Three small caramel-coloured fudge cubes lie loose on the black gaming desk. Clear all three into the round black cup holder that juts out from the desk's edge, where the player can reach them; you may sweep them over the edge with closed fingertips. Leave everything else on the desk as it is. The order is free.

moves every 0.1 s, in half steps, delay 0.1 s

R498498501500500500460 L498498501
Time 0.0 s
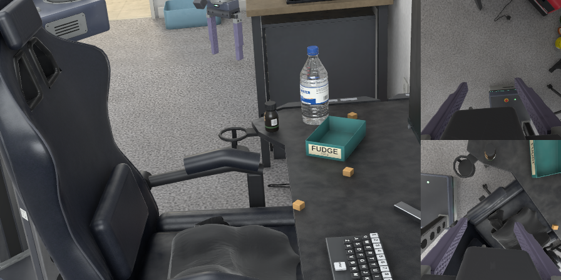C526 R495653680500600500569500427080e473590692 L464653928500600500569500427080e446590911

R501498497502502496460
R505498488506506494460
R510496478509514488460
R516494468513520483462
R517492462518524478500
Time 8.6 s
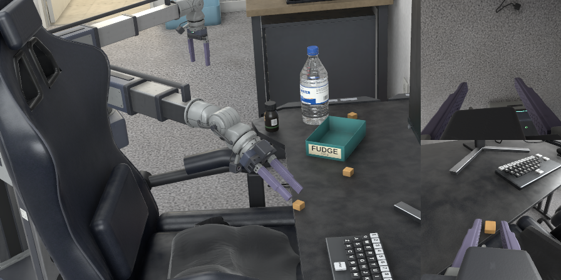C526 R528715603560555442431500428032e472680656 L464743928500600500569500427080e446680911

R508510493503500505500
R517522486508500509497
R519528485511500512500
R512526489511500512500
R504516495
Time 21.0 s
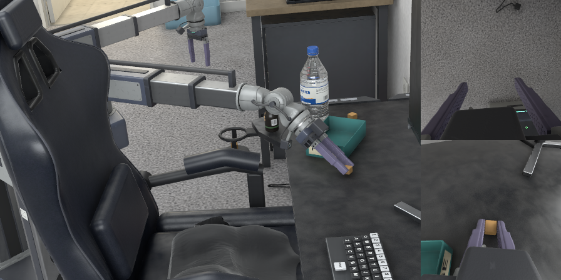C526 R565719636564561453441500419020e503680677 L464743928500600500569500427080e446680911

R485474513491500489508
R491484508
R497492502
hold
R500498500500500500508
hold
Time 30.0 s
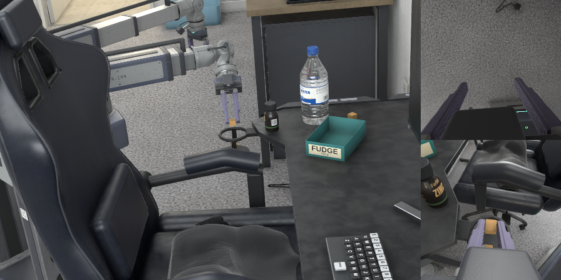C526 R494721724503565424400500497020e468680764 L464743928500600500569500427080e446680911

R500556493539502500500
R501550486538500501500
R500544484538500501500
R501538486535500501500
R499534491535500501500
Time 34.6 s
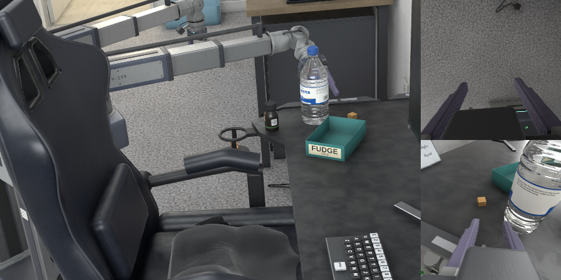C526 R571712738528550418405499467040e528680783 L464743928500600500569500427080e446680911

R554506422505488501500
R530510432508490502500
R516512452508494502500
R504506475
hold
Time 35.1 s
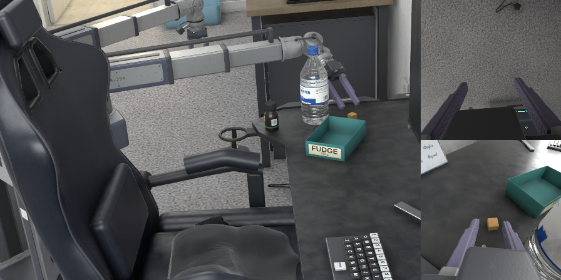C526 R581715723534555423408500460040e536680767 L464743928500600500569500427080e446680911

hold
R498498501
hold
R501504495504500502500
R504516484509500504500
R509524479515500505500
R507526480516500507500
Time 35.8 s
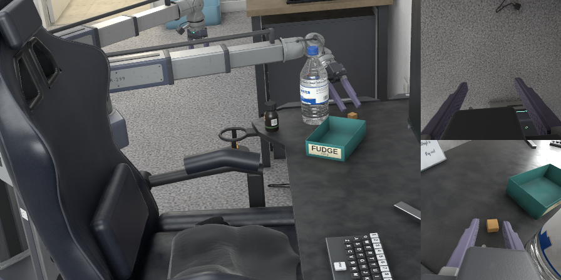C526 R582717721533557425408500460040e537680764 L464743928500600500569500427080e446680911

R505520488512500505500
hold
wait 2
R498498501500500500497
R498498501500500500496
hold
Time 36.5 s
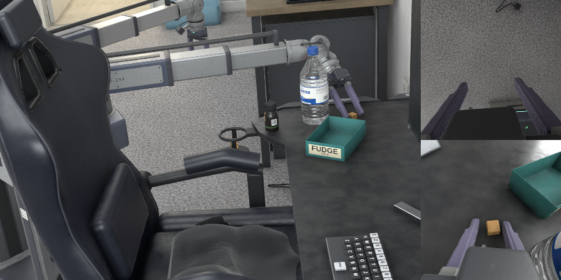C526 R583721718531564430408500460040e539680759 L464743928500600500569500427080e446680911

hold
hold
R500496500500500500497
hold
R498496501500500500497
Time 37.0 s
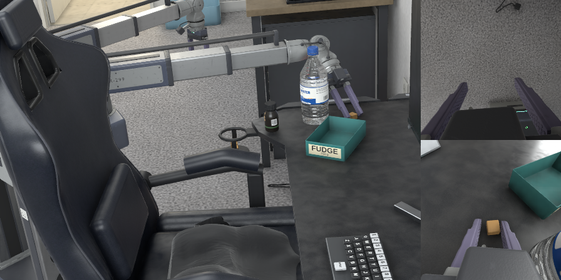C526 R583721718531564430408500460033e539680759 L464743928500600500569500427080e446680911

hold
R497496499500500500497
hold
R499498498500500500497
hold
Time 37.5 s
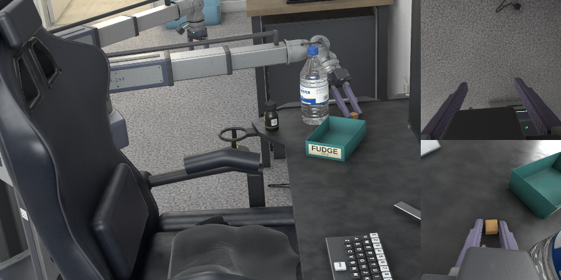C526 R583721718531564430408500460024e539680759 L464743928500600500569500427080e446680911

R498498501500500500497
R498496501
R498496501500500500497
hold
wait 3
R498490504496500498500
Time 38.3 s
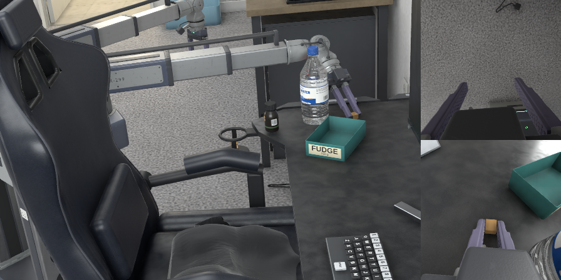C526 R583721718531564430408500460020e539680759 L464743928500600500569500427080e446680911

R495480507491500496500
R493470516487500494500
R489468520484500493500
R490474519488500495500
R494484510494500497500
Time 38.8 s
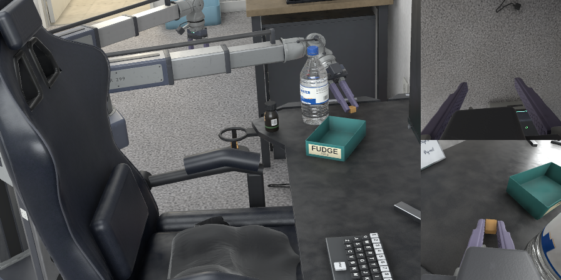C526 R582716722533556424408500460020e537680764 L464743928500600500569500427080e446680911

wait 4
R497498499
hold
hold
hold
R491490517496502498500
R480482537492504498500
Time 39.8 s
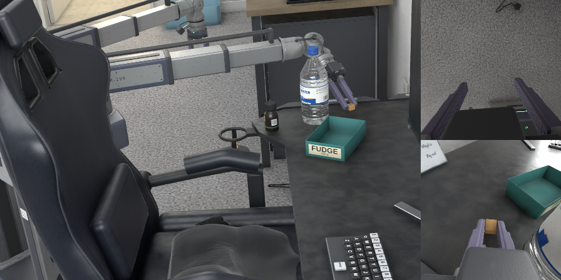C526 R581715722534555423408500460020e536680766 L464743928500600500569500427080e446680911

R462480561491506496500
R443482572494510497500
R423488570496512498500
R407496558498514501500
R394500536501514502500
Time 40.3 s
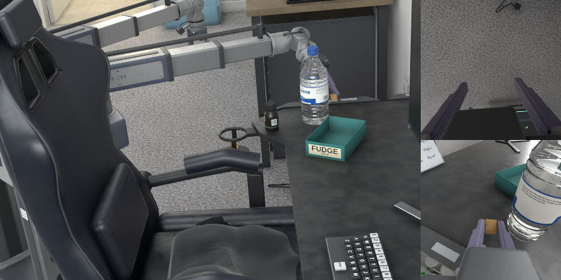C526 R568712738529550418406500467020e528680780 L464743928500600500569500427080e446680911

R387500517503516501500
R383502498503516501500
R385502488503516501500
R386502478503514501500
R385502472503514501500
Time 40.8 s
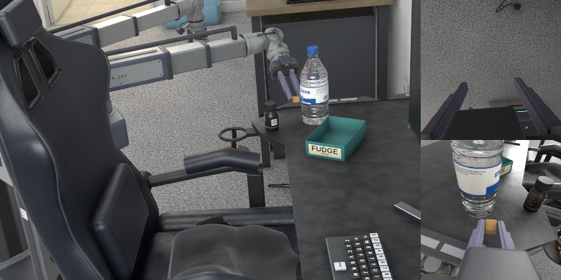C526 R540713740518551416402500479020e508680784 L464743928500600500569500427080e446680911

R389506467504514500500
R389508465505514501500
R390512462508516502500
R393516463510514501500
R400520463512514500500
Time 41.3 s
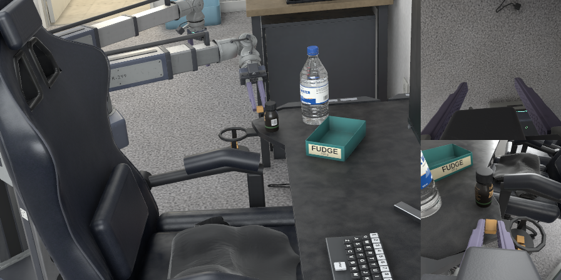C526 R513715731508555417400500491020e486680776 L464743928500600500569500427080e446680911

R411520466513512502500
R431518473513510502500
R450514481509508499500
R473508490
R490502499503502501500
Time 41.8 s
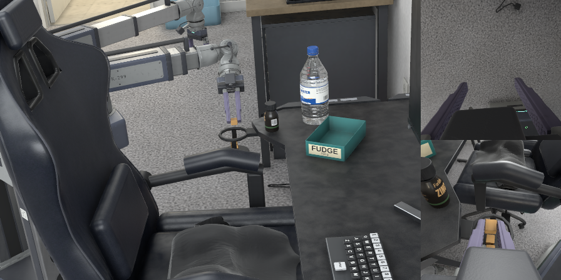C526 R494720724501563422400500500020e471680766 L464743928500600500569500427080e446680911

hold
R500498500
hold
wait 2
R500508500e498510501 L500508500e500510500
R500524500e498526501 L500524500e500526500
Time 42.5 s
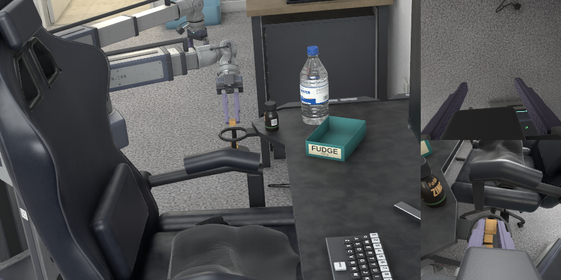C526 R494720724500563423400500500020e470680765 L464743928500600500569500427080e446680911

R500540500e498540501 L500540500e500540500
R500542500e498546501 L500544500e500546500
R498532501e498534501 L498532501e500534500
Re498518501 L497516499e500518500
L497502499e500504500
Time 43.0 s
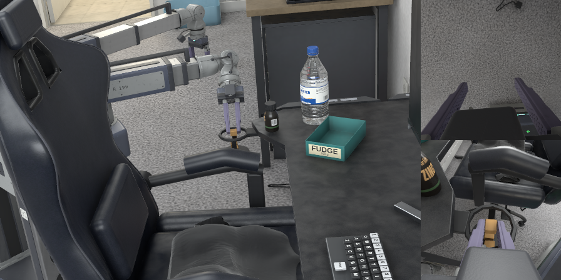C526 R494729724500563423400500500020e470689765 L464752928500600500569500427080e446689911

R499498498
hold
hold
R499498498 L500498500
R499508491506500499500
R501520481513498499500
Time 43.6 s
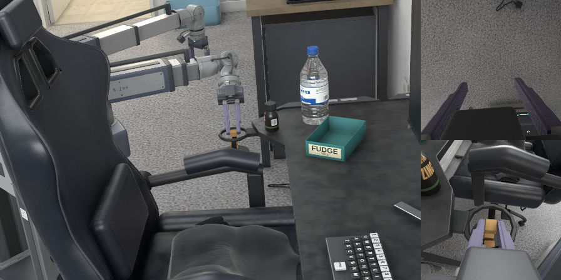C526 R494729724500563423400500500020e470689765 L464752928500600500569500427080e446689911

R499532470522498499500
R500540468528500500500
R498540473530500499500
R500536484528500500500
R499528494523500500500
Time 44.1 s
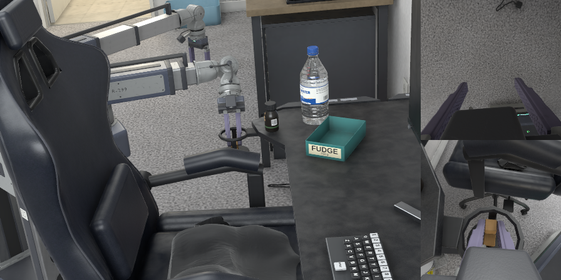C526 R494737718501576435400500499020e469689754 L464752928500600500569500427080e446689911

R500520500518500499505
R500510500509500499500
hold
R500498500
hold
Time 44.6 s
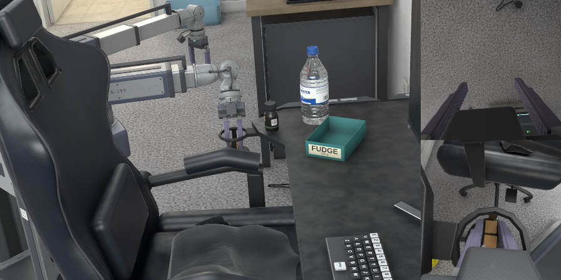C526 R494742717501584446400500499025e469689748 L464752928500600500569500427080e446689911

hold
hold
R498490501493500500500
R498480504486500499500
R499466510477500500500
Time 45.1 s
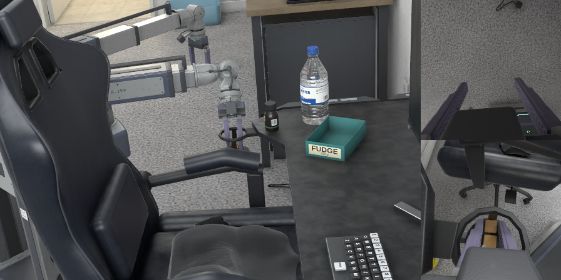C526 R494741717501582443400500500025e469689749 L464752928500600500569500427080e446689911

R500456516470500501500
R501448530466500501500
R499442538465500499500
R497438532463500500500
R500436521465500499500
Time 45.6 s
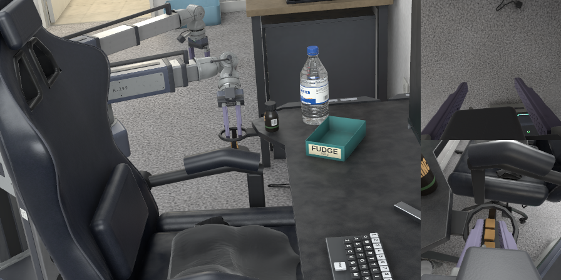C526 R494730723501564423400500499025e469689762 L464752928500600500569500427080e446689911

R511440512468500500500
R528446509472500500540
R554460513479500500540
R577474518488500500540
R595486524494500501540
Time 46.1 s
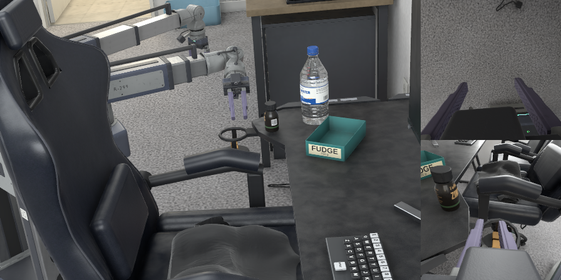C526 R501717727501545410400500499028e475689773 L464752928500600500569500427080e446689911

R601492527498500501540
R597498527500500500539
R588500525502500499500
R569502520
R553500516
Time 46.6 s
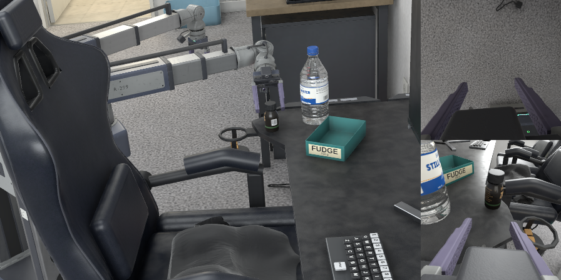C526 R525717734500543410400500500068e499689781 L464752928500600500569500427080e446689911

R527500507
hold
hold
hold
hold
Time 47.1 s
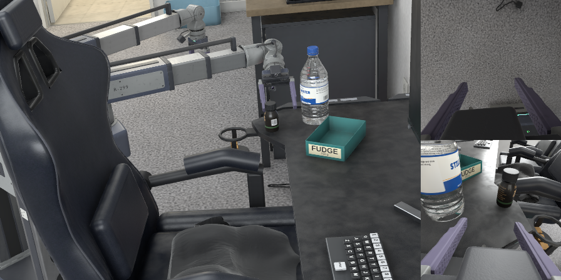C526 R530717735500544410400500499080e506689783 L464752928500600500569500427080e446689911

R498498501500500500500
hold
hold
R499498498
hold
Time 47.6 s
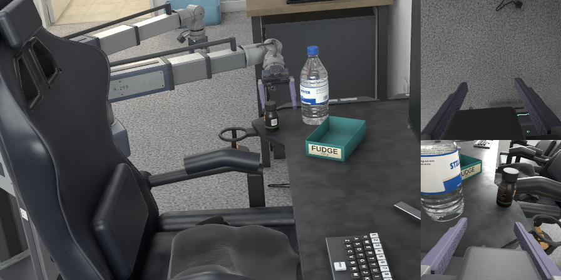C526 R530717735500544410400500499080e506689783 L464752928500600500569500427080e446689911

hold
hold
hold
hold
hold
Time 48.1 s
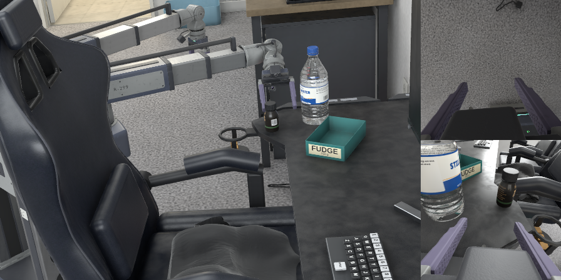C526 R530717735500544410400500499080e506689783 L464752928500600500569500427080e446689911

done
